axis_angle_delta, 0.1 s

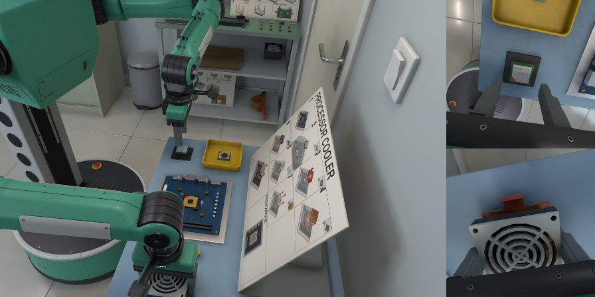R 711 -413 26, 0 -1 -100, -97 -26 0, 82. L 538 -27 69, 0 -1 -100, 26 -96 1, 51. Camera 909 -685 675, -26 71 -66, 93 37 4

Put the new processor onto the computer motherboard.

right position: 0.0 0.0 0.1; rotation: -0.74 -0.65 -0.17 0.1; gripper: 7.0
left position: 0.1 0.0 -0.7; rotation: 0.11 0.11 -0.99 0.5; gripper: 4.8
